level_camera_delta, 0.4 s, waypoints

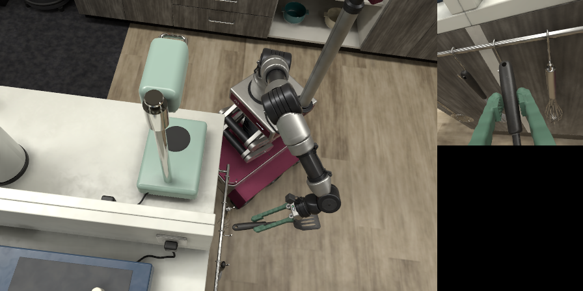R 219 1176 287, -79 58 -19, -15 12 98, 20. Camera 1412, 6 89 45, 100 -7 0

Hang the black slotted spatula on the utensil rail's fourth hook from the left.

R487508480500499499480
